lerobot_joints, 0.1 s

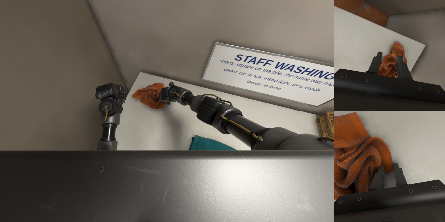R joints 45 -8 -70 32 -23 -46 90, 615 -10 18, 41 -3 -91, -8 -100 0, 24. L joints 9 -2 0 102 16 -84 -115, 547 270 149, 44 0 -90, 89 -15 43, 36. Torso joints 942. Base. Head 0 63. Camera 113 0 818, 45 0 -89, 0 -100 0
{"right_j1.pos": 45.1, "right_j2.pos": -8.1, "right_j3.pos": -70.3, "right_j4.pos": 32.0, "right_j5.pos": -23.4, "right_j6.pos": -46.0, "right_j7.pos": 90.4, "right_grip.pos": 22, "left_j1.pos": 8.8, "left_j2.pos": -1.5, "left_j3.pos": -0.4, "left_j4.pos": 101.7, "left_j5.pos": 15.8, "left_j6.pos": -84.4, "left_j7.pos": -114.6, "left_grip.pos": 32, "t1.pos": 942.1, "forward.pos": 0.0, "left.pos": 0.0, "turn_left.pos": 0.0, "pan.pos": 0.0, "tilt.pos": 63.0}

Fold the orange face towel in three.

{"right_j1.pos": 45.2, "right_j2.pos": -8.5, "right_j3.pos": -70.3, "right_j4.pos": 31.0, "right_j5.pos": -23.1, "right_j6.pos": -45.4, "right_j7.pos": 90.1, "right_grip.pos": 20, "left_j1.pos": 8.9, "left_j2.pos": -1.5, "left_j3.pos": -0.4, "left_j4.pos": 101.6, "left_j5.pos": 15.8, "left_j6.pos": -84.4, "left_j7.pos": -114.6, "left_grip.pos": 32, "t1.pos": 942.0, "forward.pos": 0.0, "left.pos": 0.0, "turn_left.pos": 0.0, "pan.pos": -0.1, "tilt.pos": 62.9}
